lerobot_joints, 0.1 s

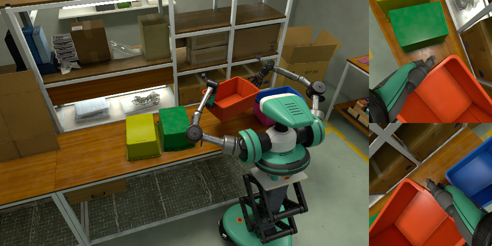R joints 125 39 -90 86 -72 78 -58, 568 -46 323, 5 83 -55, 48 -51 -71, 0, tips 64 96 80, 23 79 105, 5 85 111, -13 79 106, -32 68 91. L joints 121 66 -78 107 -79 96 -32, 500 221 317, 40 -70 -59, -8 -67 74, 0, tips 64 -95 80, 23 -80 104, 4 -85 111, -13 -78 106, -31 -69 91. Torso joints 217. Base. Camera -886 834 1401, 73 -21 -65, -30 -95 -3
{"right_j1.pos": 125.2, "right_j2.pos": 39.0, "right_j3.pos": -89.8, "right_j4.pos": 86.5, "right_j5.pos": -71.8, "right_j6.pos": 78.0, "right_j7.pos": -57.6, "right_grip.pos": 0, "right_thumb_x.pos": 64.2, "right_thumb_y.pos": 95.7, "right_thumb_z.pos": 79.6, "right_index_x.pos": 22.8, "right_index_y.pos": 79.1, "right_index_z.pos": 105.0, "right_middle_x.pos": 5.1, "right_middle_y.pos": 85.2, "right_middle_z.pos": 111.2, "right_ring_x.pos": -13.5, "right_ring_y.pos": 78.6, "right_ring_z.pos": 105.6, "right_little_x.pos": -31.9, "right_little_y.pos": 68.3, "right_little_z.pos": 91.1, "left_j1.pos": 121.3, "left_j2.pos": 65.8, "left_j3.pos": -77.6, "left_j4.pos": 107.5, "left_j5.pos": -79.2, "left_j6.pos": 96.1, "left_j7.pos": -32.4, "left_grip.pos": 0, "left_thumb_x.pos": 64.1, "left_thumb_y.pos": -95.3, "left_thumb_z.pos": 80.0, "left_index_x.pos": 22.8, "left_index_y.pos": -80.1, "left_index_z.pos": 104.5, "left_middle_x.pos": 4.3, "left_middle_y.pos": -84.8, "left_middle_z.pos": 110.7, "left_ring_x.pos": -13.3, "left_ring_y.pos": -78.4, "left_ring_z.pos": 105.9, "left_little_x.pos": -31.2, "left_little_y.pos": -68.7, "left_little_z.pos": 91.3, "t1.pos": 216.5, "forward.pos": 0.0, "left.pos": 0.0, "turn_left.pos": 0.0}

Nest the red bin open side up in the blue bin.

{"right_j1.pos": 126.1, "right_j2.pos": 46.2, "right_j3.pos": -88.4, "right_j4.pos": 89.0, "right_j5.pos": -70.9, "right_j6.pos": 81.4, "right_j7.pos": -59.3, "right_grip.pos": 0, "right_thumb_x.pos": 64.3, "right_thumb_y.pos": 95.7, "right_thumb_z.pos": 79.6, "right_index_x.pos": 22.8, "right_index_y.pos": 77.2, "right_index_z.pos": 104.1, "right_middle_x.pos": 4.9, "right_middle_y.pos": 82.7, "right_middle_z.pos": 111.9, "right_ring_x.pos": -13.5, "right_ring_y.pos": 78.6, "right_ring_z.pos": 106.2, "right_little_x.pos": -32.0, "right_little_y.pos": 68.4, "right_little_z.pos": 91.1, "left_j1.pos": 121.3, "left_j2.pos": 57.3, "left_j3.pos": -76.6, "left_j4.pos": 105.2, "left_j5.pos": -79.1, "left_j6.pos": 94.7, "left_j7.pos": -29.2, "left_grip.pos": 0, "left_thumb_x.pos": 64.1, "left_thumb_y.pos": -95.3, "left_thumb_z.pos": 80.1, "left_index_x.pos": 22.8, "left_index_y.pos": -80.1, "left_index_z.pos": 105.5, "left_middle_x.pos": 4.1, "left_middle_y.pos": -80.5, "left_middle_z.pos": 110.9, "left_ring_x.pos": -13.3, "left_ring_y.pos": -76.4, "left_ring_z.pos": 104.9, "left_little_x.pos": -31.2, "left_little_y.pos": -68.7, "left_little_z.pos": 91.3, "t1.pos": 216.5, "forward.pos": 0.0, "left.pos": 0.0, "turn_left.pos": 0.0}
